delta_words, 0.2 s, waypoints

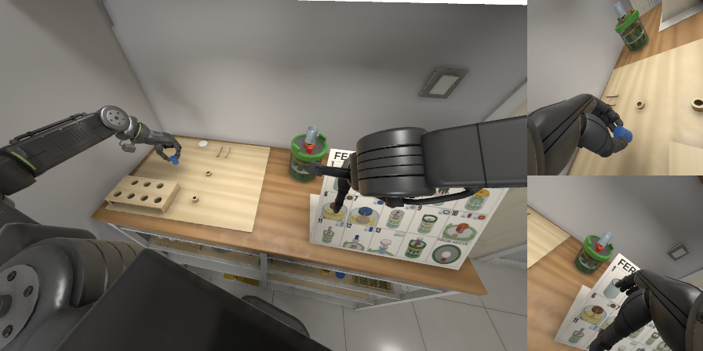R 171 318 229, 0 100 0, 41 0 91, 81, tips 13 -10 103, 18 89 104, 3 90 105, -11 90 102, -24 88 86. L -330 441 467, -1 100 0, -80 -1 -60, 14, tips 13 -25 104, 20 -51 105, 5 -51 105, -8 -35 48, -18 -34 44. Base. Head 24 49. Camera 1423, 0 76 65, 100 0 0

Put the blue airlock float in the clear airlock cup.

R right 0 tipaway 0 L right 72 up 29 away 4 ccw 3 tipright 1 close 14t501488497i499506498m501505497r500500500l500500500 B500500500
